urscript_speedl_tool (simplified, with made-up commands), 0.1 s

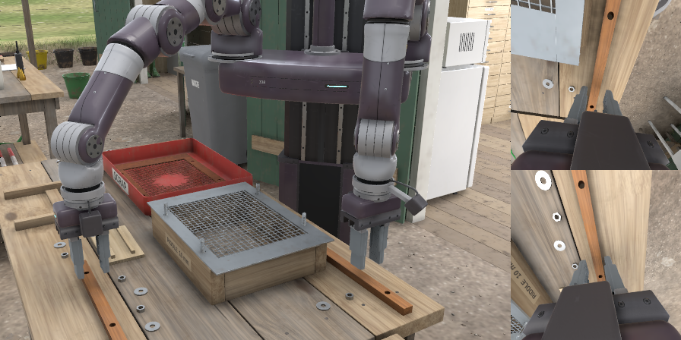R -285 477 821, -1 100 0, -87 -1 -49, 32. L 198 477 850, 0 100 -1, 87 1 49, 32. Base. Camera 532, 0 34 94, 100 0 0

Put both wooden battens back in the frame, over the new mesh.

right: speedl(in_tool([0.000, -0.002, 0.039, 0.00, 0.00, 0.00]), a=5)
right: rq_move(168)
left: speedl(in_tool([0.001, -0.001, 0.045, 0.00, 0.00, 0.00]), a=5)
left: rq_move(168)
set_base([0.000, 0.000, 0.00])
